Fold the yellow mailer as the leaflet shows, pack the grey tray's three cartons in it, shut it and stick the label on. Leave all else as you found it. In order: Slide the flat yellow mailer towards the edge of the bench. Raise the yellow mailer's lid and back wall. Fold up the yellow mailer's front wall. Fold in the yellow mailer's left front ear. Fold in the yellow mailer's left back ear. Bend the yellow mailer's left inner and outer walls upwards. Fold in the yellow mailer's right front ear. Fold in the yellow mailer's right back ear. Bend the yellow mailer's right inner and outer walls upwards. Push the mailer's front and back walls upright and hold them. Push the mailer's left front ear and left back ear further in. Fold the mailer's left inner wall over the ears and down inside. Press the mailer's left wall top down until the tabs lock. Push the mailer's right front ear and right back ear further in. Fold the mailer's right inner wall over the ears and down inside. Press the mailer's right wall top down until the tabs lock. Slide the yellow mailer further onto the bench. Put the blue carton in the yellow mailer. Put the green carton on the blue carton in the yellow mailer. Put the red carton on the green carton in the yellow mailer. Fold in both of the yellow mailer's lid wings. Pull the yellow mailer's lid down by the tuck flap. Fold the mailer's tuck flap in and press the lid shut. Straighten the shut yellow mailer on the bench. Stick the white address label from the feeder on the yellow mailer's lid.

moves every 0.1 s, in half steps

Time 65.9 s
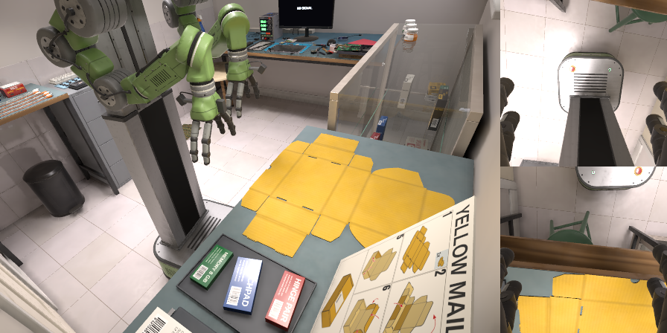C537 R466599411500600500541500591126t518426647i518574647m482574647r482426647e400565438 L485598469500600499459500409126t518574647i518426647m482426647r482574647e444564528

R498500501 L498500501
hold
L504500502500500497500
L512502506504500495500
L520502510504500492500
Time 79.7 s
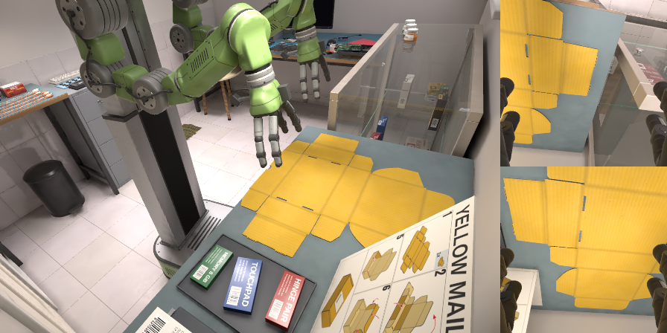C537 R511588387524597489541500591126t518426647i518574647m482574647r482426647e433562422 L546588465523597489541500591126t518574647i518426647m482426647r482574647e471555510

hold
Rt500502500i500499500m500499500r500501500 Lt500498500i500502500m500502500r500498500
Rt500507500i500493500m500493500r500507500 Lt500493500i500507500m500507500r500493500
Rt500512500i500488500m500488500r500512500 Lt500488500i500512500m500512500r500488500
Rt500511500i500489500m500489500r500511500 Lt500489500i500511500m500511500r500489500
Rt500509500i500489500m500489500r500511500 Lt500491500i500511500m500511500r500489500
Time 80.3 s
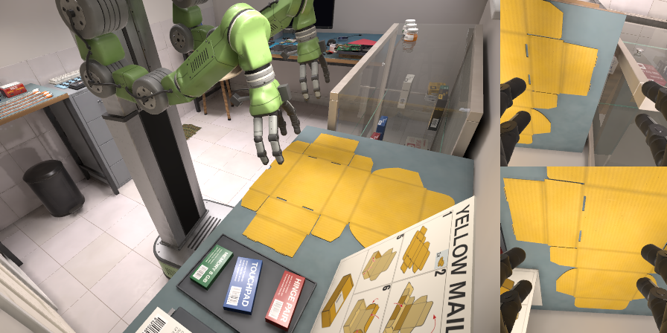C537 R511588387524597489541500591107t518439647i518562647m482562647r482438647e433562422 L546588465523597489541500591107t518561647i518439647m482439647r482562647e471555510

Rt500506500i500489500m500489500r500511500 Lt500494500i500511500m500511500r500489500
Rt500504500i500489500m500489500r500511500 Lt500495500i500511500m500511500r500489500
Rt500505500i500489500m500489500r500511500 Lt500495500i500511500m500511500r500489500
Rt500507500i500489500m500489500r500511500 Lt500494500i500511500m500511500r500489500
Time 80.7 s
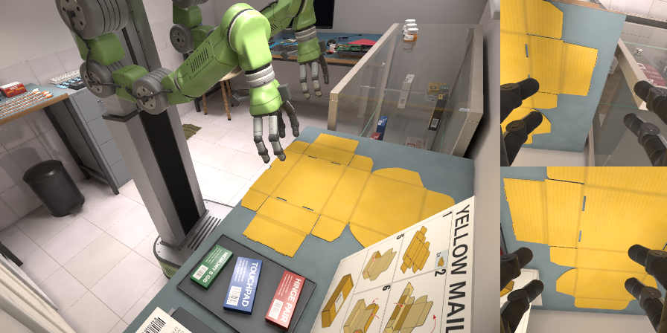C537 R511588387524597489541500591088t518445647i518549647m482549647r482451647e433562422 L546588465523597489541500591087t518555647i518451647m482451647r482549647e471555510

Rt500508500i500489500m500489500r500511500 Lt500492500i500511500m500511500r500489500
Rt500508500i500489500m500489500r500511500 Lt500492500i500511500m500511500r500488500
Rt500508500i500489500m500489500r500511500 Lt500491500i500511500m500511500r500489500
Rt500509500i500495500m500495500r500505500 Lt500491500i500505500m500505500r500495500
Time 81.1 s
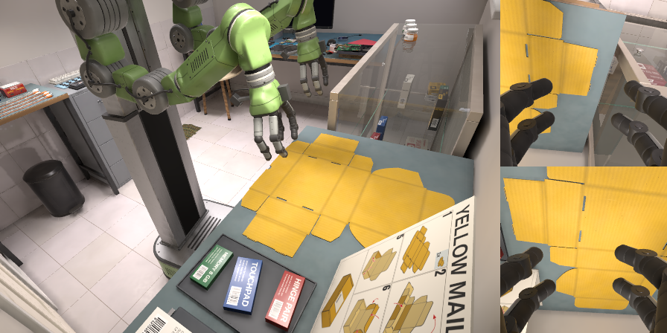C537 R511588387524597489541500591065t518455647i518536647m482536647r482464647e433562422 L546588465523597489541500591064t518544647i518464647m482464647r482536647e471555510

Rt500509500i500495500m500495500r500505500 Lt500491500i500504500m500504500r500496500
Rt500510500 Lt500490500
Rt500504499i500490498m500490498r500510498 Lt500496499i500511498m500511498r500489498
Rt500501500i500499500m500499500r500501500 Lt500499500i500501500m500501500r500499500
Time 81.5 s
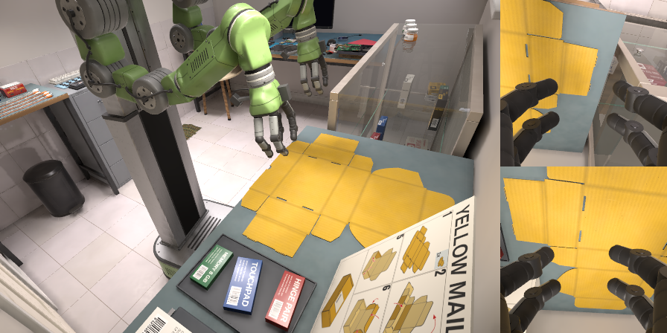C537 R511588387524597489541500591049t518465647i518530646m482530646r482470646e433562422 L546588465523597489541500591049t518535647i518470646m482470646r482530646e471555510

Rt500502500i500501500m500501500r500499500 Lt500498500r500501500
hold
R498498501 L498498501i500498500m500498500e502506499
R498496501 Le503508498
